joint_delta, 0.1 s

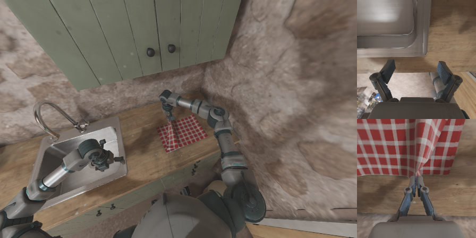R joints 93 23 -94 66 -89 89 38, 610 -151 990, 0 -4 -100, -8 100 -4, 2. L joints 75 58 -68 126 -92 101 -114, 385 238 1010, 0 0 -100, 0 -100 0, 96. Torso joints 387. Base. Head -20 52. Camera 74 -24 1684, 58 -21 -79, -34 -94 0

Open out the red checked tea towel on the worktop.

R501506501510497495499498 L500501501500501500499493 B500500500
